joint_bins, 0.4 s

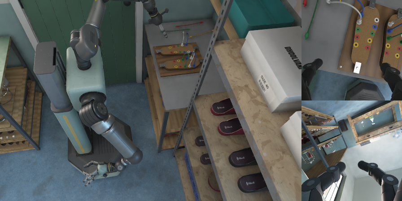R joints 37 29 -137 69 -69 41 -126, -78 -310 483, -99 9 -7, -11 -95 30, 22, tips 0 -21 145, 23 103 129, 0 19 147, -23 103 129. L joints 140 68 -119 107 -82 8 -131, 556 411 968, 42 -1 -91, 17 -98 9, 109, tips 0 64 145, 23 -102 130, 0 -63 147, -23 -102 130. Torso joints 550. Base. Camera 197 -842 2089, 13 52 -84, 98 -18 4

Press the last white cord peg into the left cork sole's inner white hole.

128 128 128 128 128 128 128 45 128 128 128 128 128 128 128 128 128 128 128 128 128 128 128 128 128 128 128 223 128 128 128 128 128 128 128 128 128 128 128 128 128 179 128 128
